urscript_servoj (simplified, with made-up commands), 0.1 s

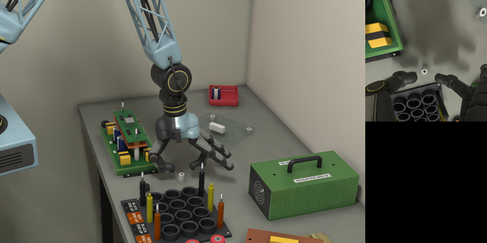R joints 18 31 2 131 -11 12 23, 551 -151 37, 11 -6 -99, 88 -47 12, 38, tips 0 -32 158, 30 125 157, 0 29 160, -30 124 157. Torso joints 540. Base. Camera -179 -1329 922, 46 75 -47, 86 -52 2
servoj([0.3098, 0.5420, 0.0290, 2.2783, -0.1987, 0.2061, 0.3976])
rq_move(192)
set_thumb([0.000, -0.032, 0.158])
set_index([0.030, 0.125, 0.157])
set_middle([0.000, 0.029, 0.160])
set_ring([-0.030, 0.124, 0.157])
set_torso([0.540])
set_base([0.000, 0.000, 0.0000])

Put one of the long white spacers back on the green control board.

servoj([0.2980, 0.5655, 0.0190, 2.2776, -0.1999, 0.1829, 0.4033])
rq_move(206)
set_thumb([0.000, -0.027, 0.158])
set_middle([0.000, 0.024, 0.160])
set_ring([-0.030, 0.125, 0.157])
set_base([0.000, 0.000, -0.0002])
